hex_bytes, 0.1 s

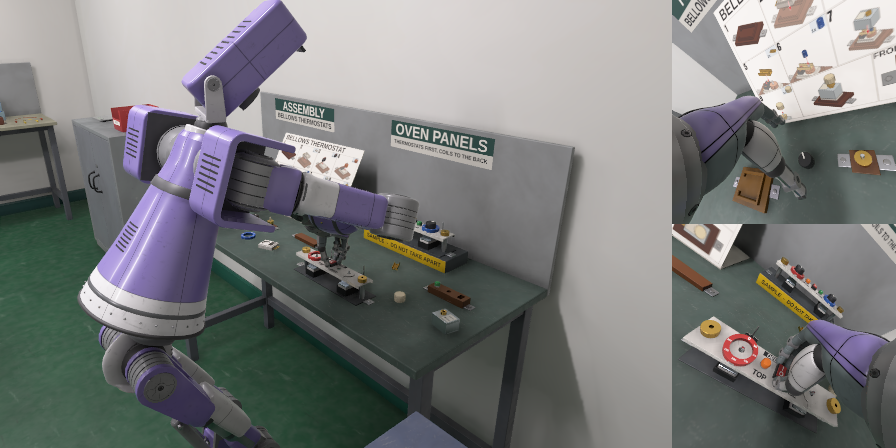R -12 623 1276, 2 100 -1, 76 -1 65, 20, tips 15 30 124, 24 64 126, 7 64 125, -10 42 56. L -308 598 1772, 0 100 0, -34 0 -94, 96, tips 15 12 123, 23 -102 126, 6 -106 125, -10 -40 66. Base. Camera 1493, 0 37 93, 100 0 0

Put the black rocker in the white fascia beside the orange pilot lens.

800800800800800800F1F7F37A681A80D83380D80D82680D800800800800800800800800800000800800800800800800800800800800800800800800800
